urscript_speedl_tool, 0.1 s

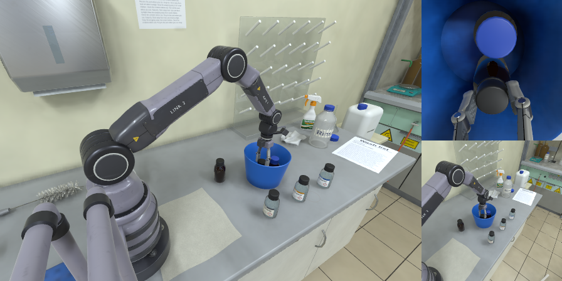R 210 481 657, 0 100 0, 60 0 -80, 33. Camera 591, 0 51 86, 100 0 0

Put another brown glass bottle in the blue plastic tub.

speedl(in_tool([0.000, 0.000, 0.000, 0.00, 0.00, 0.00]), a=5)
rq_move(84)
